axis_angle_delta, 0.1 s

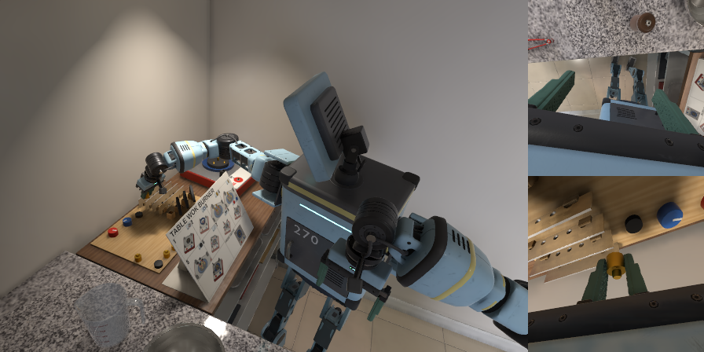R 225 -772 996, 7 -41 -91, 99 15 0, 24. L 326 166 1288, 0 0 -100, 0 -100 0, 110. Base. Camera 775 233 1825, -69 -48 -54, -62 77 10

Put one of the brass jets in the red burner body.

right position: -6.5 -0.6 0.6; rotation: 0.03 0.03 -1.00 15.9; gripper: 1.6
left position: 0.0 0.0 -0.1; rotation: 0.05 1.00 0.07 0.1
base: 0.0 0.0 0.0
